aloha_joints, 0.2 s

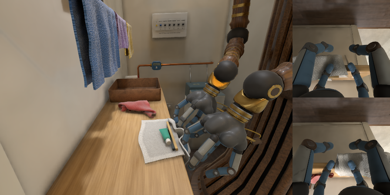R joints -44 -12 -14 91 -31 -65 22, 386 69 836, 50 0 -86, 61 71 36, 70, tips 0 -45 179, 45 0 179, 0 45 179, -45 0 179. L joints 3 -34 1 105 4 -42 -52, 386 264 836, 50 0 -87, -62 71 -35, 75, tips 0 45 179, 45 0 179, 0 -50 179, -44 0 179. Torso joints 668. Base. Camera 534 632 1202, 3 -93 -36, -100 -2 -3
[0.059, -0.587, 0.026, 1.839, 0.073, -0.732, -0.901, 0.39, 0.000, 0.045, 0.179, 0.045, 0.000, 0.179, 0.000, -0.050, 0.179, -0.044, 0.000, 0.179, -0.763, -0.210, -0.244, 1.584, -0.540, -1.127, 0.381, 0.36, 0.000, -0.045, 0.179, 0.045, 0.000, 0.179, 0.000, 0.045, 0.179, -0.045, 0.000, 0.179, 0.668, 0.000, 0.000, 0.000]

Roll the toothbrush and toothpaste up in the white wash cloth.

[0.060, -0.587, 0.026, 1.839, 0.072, -0.733, -0.900, 0.37, 0.000, 0.045, 0.179, 0.045, 0.000, 0.179, 0.000, -0.047, 0.179, -0.045, 0.000, 0.179, -0.762, -0.210, -0.244, 1.584, -0.540, -1.127, 0.380, 0.35, 0.000, -0.044, 0.179, 0.044, 0.000, 0.179, 0.000, 0.044, 0.179, -0.044, 0.000, 0.178, 0.668, 0.000, 0.000, 0.000]
